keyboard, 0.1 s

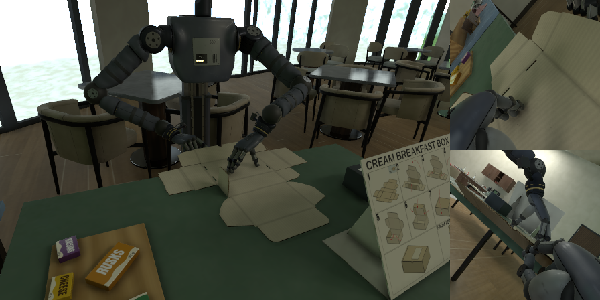R -93 554 1059, 50 78 -37, 63 -63 -46, 0, tips 33 78 94, 29 106 123, 5 41 64, -10 37 59, -22 37 55. L 88 516 921, 3 99 -14, 91 3 40, 96, tips 15 12 123, 21 -106 124, 4 -105 126, -12 -107 122, -28 -105 102. Base. Camera 1311, 1 44 90, 100 -3 0

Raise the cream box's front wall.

R> d1 r12 s4 i2 j2 L> middle 1 -1 0
